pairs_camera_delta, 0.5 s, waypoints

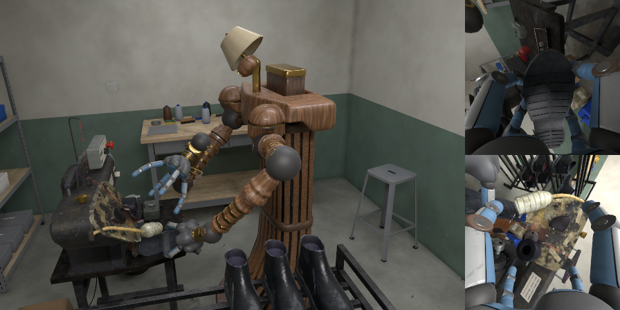R -302 149 1448, -60 72 -34, -70 -68 -20, 195, tips 0 -110 179, 110 0 179, 0 110 178, -110 0 179. L -242 356 1557, -59 25 77, 65 71 27, 97, tips 0 75 178, 42 -8 179, 5 -42 179, -73 5 179. Base. Camera 1823, -4 -93 -36

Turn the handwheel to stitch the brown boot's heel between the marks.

R: position x=-16 y=-34 z=+97 rotation rx=-3.9 ry=-32.5 rz=+10.6 index index_x=+0 index_y=+0 index_z=+0 middle middle_x=+0 middle_y=+0 middle_z=+0 ring ring_x=+0 ring_y=+0 ring_z=+0 | L: position x=+1 y=+1 z=+0 rotation rx=+0.1 ry=-0.2 rz=-1.4 grip=-15 thumb thumb_x=+2 thumb_y=-32 thumb_z=-5 index index_x=-43 index_y=+29 index_z=-26 middle middle_x=-25 middle_y=+46 middle_z=-29 ring ring_x=+37 ring_y=-28 ring_z=-10 | base forward=+0 left=+0 turn_left=+0.0
